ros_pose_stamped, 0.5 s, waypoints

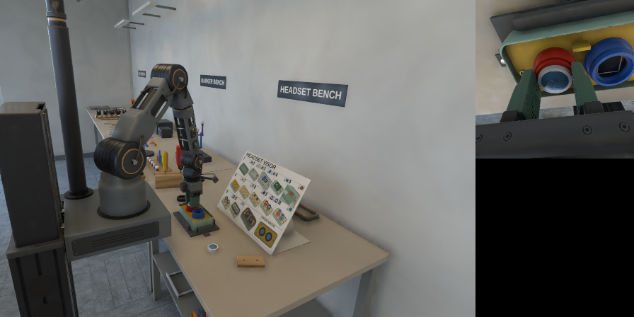R 352 152 78, 1 0 -100, 2 -100 0, 39. Base. Camera -61 -870 610, 50 81 -29, 86 -51 5
pose: {position: {x: 0.3523, y: 0.1517, z: 0.0776}, orientation: {x: -1.000, y: -0.010, z: -0.004, w: 0.002}}
gripper: {position: 0.0393}
base: {forward: 0.0000, left: 0.0000, turn_left: 0.000}

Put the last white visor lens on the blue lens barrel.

pose: {position: {x: 0.3516, y: 0.1514, z: 0.1056}, orientation: {x: -1.000, y: -0.009, z: -0.004, w: 0.002}}
base: {forward: -0.0001, left: 0.0000, turn_left: 0.000}
